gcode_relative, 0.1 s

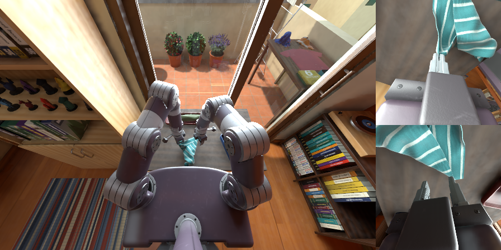R 409 -86 59, -1 0 -100, 91 42 -1, 46. L 384 64 90, 0 0 -100, -91 -41 0, 2. Base. Head 0 57. Camera 13 0 895, 54 0 -84, 0 -100 0

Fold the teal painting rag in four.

T1 G91 G1 X2.2 Y0.8 Z-0.9
T2 G91 G1 X0.0 Y0.0 Z0.0 A0.0 B0.0 C0.0 S3.1
